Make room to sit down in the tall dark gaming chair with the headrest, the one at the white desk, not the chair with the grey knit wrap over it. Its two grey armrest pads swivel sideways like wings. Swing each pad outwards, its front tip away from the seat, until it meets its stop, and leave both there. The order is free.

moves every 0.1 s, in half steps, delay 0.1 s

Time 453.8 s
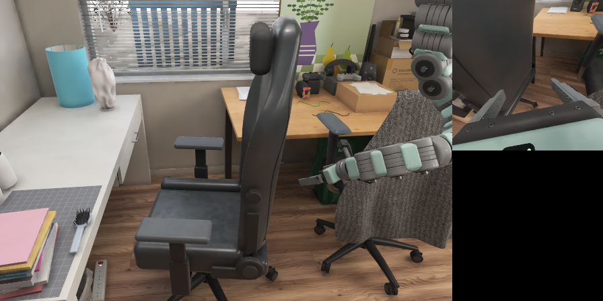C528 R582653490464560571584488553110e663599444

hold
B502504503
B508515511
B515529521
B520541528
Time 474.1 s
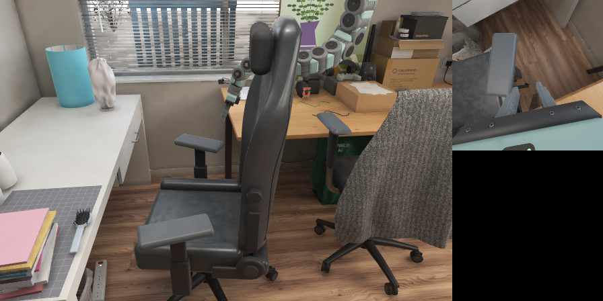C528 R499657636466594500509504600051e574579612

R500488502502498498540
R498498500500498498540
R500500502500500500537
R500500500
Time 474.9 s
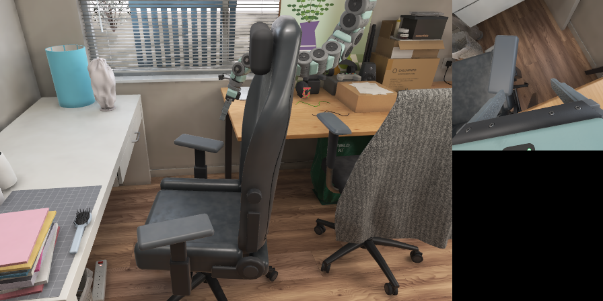C528 R499655636466594500508503600110e574581612

hold
hold
hold
hold
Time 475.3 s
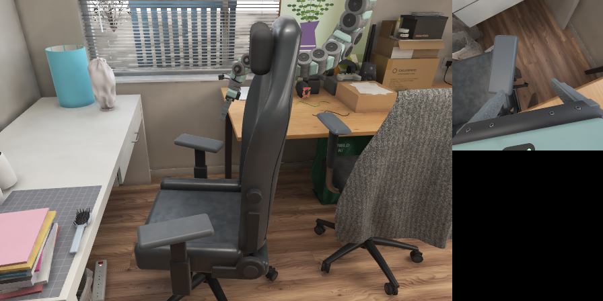C528 R499655636466594500508503600110e574581611

hold
hold
hold
hold
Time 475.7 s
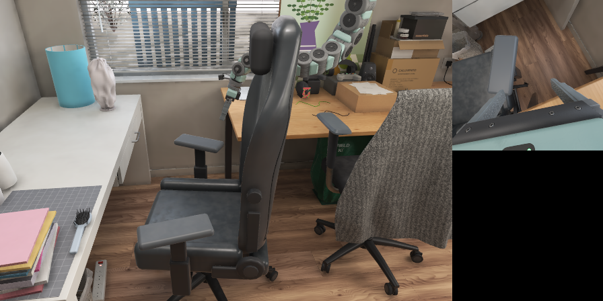C528 R499655636466594500508503600110e574581611

done
